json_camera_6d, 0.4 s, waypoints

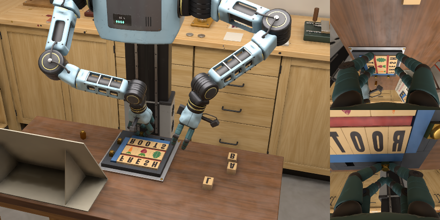R -83 76 1709, 8 62 78, -96 -16 23, 9, tips 18 -12 129, 19 13 130, -19 5 130, -19 -4 130. L 56 97 1512, -31 77 56, -28 49 -83, 45, tips 19 31 131, 19 -31 131, -19 -31 131, -19 31 131. Base. Camera 991, 0 -86 -51
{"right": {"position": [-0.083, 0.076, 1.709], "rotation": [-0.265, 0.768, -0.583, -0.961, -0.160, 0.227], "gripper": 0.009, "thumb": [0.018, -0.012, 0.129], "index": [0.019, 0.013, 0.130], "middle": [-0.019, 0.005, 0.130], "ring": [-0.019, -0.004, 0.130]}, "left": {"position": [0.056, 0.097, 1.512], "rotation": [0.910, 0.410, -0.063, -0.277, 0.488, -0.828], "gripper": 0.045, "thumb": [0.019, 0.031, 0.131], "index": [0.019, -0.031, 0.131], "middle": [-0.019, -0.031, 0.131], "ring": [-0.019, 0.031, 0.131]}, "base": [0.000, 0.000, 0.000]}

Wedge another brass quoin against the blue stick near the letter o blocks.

{"right": {"position": [-0.083, 0.072, 1.707], "rotation": [-0.263, 0.773, -0.578, -0.961, -0.159, 0.225], "gripper": 0.000, "thumb": [0.019, 0.009, 0.118], "index": [0.019, -0.020, 0.109], "middle": [-0.019, -0.026, 0.107], "ring": [-0.019, 0.027, 0.106]}, "left": {"position": [0.056, 0.098, 1.511], "rotation": [0.910, 0.409, -0.063, -0.277, 0.489, -0.827], "gripper": 0.046, "thumb": [0.019, 0.031, 0.131], "index": [0.019, -0.031, 0.131], "middle": [-0.019, -0.030, 0.131], "ring": [-0.019, 0.030, 0.131]}, "base": [0.000, 0.000, 0.000]}
